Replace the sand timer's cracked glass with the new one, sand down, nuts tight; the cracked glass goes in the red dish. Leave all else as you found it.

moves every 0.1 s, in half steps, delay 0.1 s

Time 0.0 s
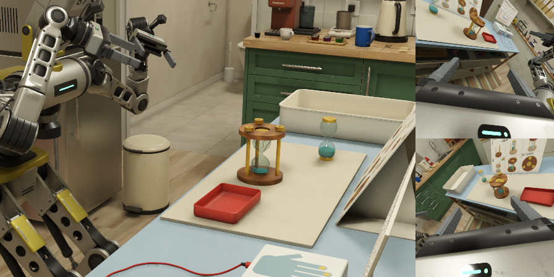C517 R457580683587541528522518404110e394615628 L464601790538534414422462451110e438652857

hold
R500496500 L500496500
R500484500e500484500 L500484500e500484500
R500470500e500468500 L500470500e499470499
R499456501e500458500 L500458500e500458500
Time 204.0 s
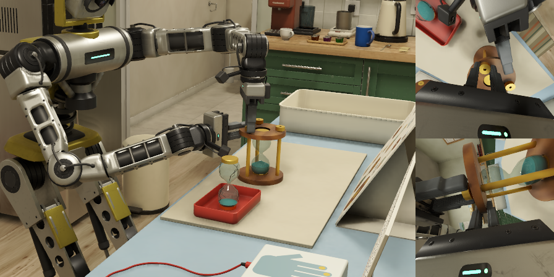C517 R530628696579500561500600500012e417647653 L531625681500600500502500600023e516577752

L500500500500616500500
L499500501500614500500
L500502503500608500500
L501502501500572500500
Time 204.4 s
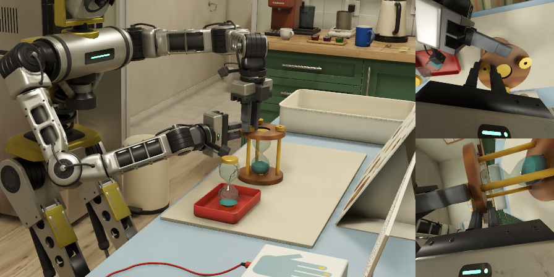C517 R530628696579500561500600500012e417647653 L531625681500600500576500565025e516578752

L501502501500528500500
hold
hold
L503500500500500500511
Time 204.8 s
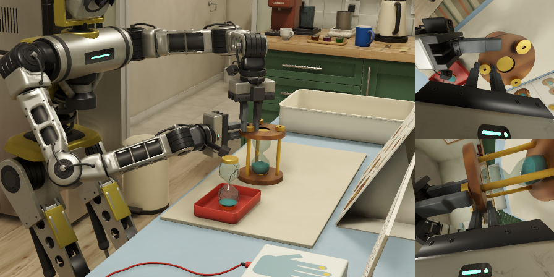C517 R530628696579500561500600500012e417647653 L531625681500600500593500537023e517578752

hold
L500500500
hold
L499498499
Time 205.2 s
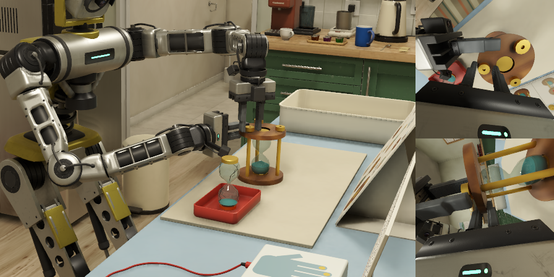C517 R530628696579500562500600500012e417647653 L531626682500600500593500537034e517578752

L500478500
R500500500500500500522 L499456501
L488440511493498493500
R499500499 L476436525484496485540
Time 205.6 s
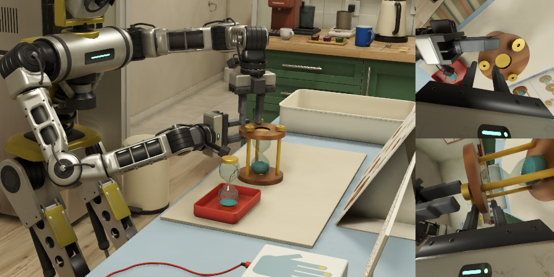C517 R530628696579500561500600500034e417647653 L530619682501600499593500537034e516576752

R486500491 L469440537477494481540
R471500478 L464448541474494478540e509476590
R453496461 L463452540474494478523e504478584
R440492452500500500540 L463456540475494482500e500486574
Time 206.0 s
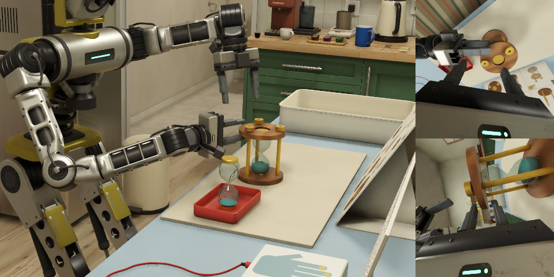C517 R525628692579500561500600500034e414647651 L523607690517597481591492542089e519570768

R434484449500498500540 L472468531481496485500e497488555
R434478449500498500540 L481480521488498490500e497494535
R437474450500500500523 L490490510
R442476453
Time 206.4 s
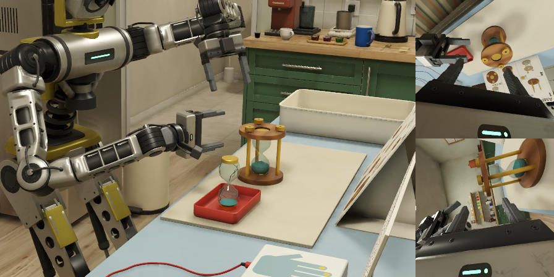C517 R511624681579500562500600500088e401648643 L518600696528591470588489545090e518568780

R456482464 L500500500500500500500
R471488478
R486494491
hold
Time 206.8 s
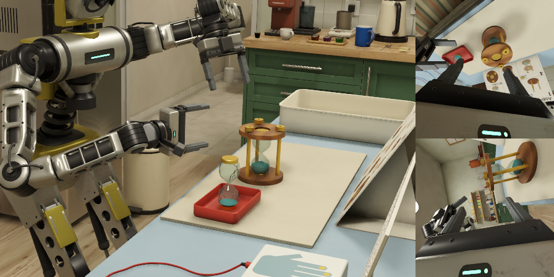C517 R502621674579501562500600500090e392646638 L518600696528591469588489545090e518568781

hold
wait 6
R499500499
hold
hold
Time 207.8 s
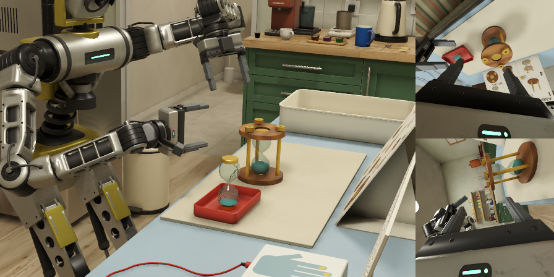C517 R502621674579500562500600500090e391646638 L518600696527591470588489545090e518568781

hold
hold
hold
hold
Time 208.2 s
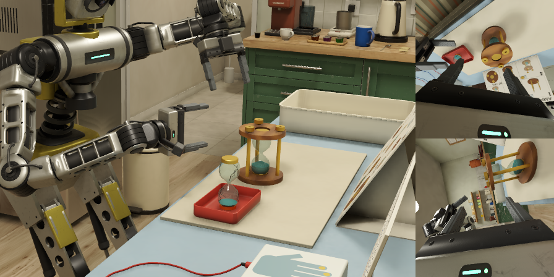C517 R502621674579500562500600500090e391646638 L518600696527591470588489545090e518568781

hold
hold
hold
hold
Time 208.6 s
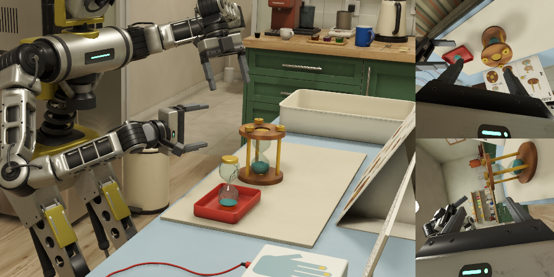C517 R502621674579500562500600500090e391646638 L518600696527591470588489545090e518568781

done
